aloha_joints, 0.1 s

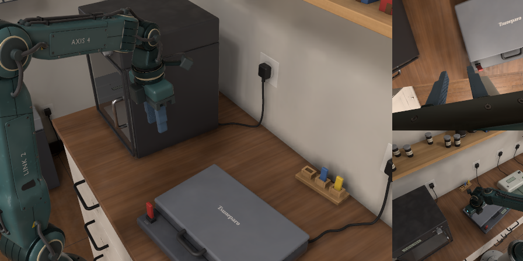R joints -25 3 110 3 63 19, 331 147 248, 6 1 -100, 6 -100 0, 34. Camera 3 -582 825, 40 69 -61, 85 -52 -2
[-0.439, 0.059, 1.922, 0.044, 1.101, 0.335, 0.31]

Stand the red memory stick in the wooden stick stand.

[-0.381, -0.031, 2.160, 0.042, 0.915, 0.247, 0.31]
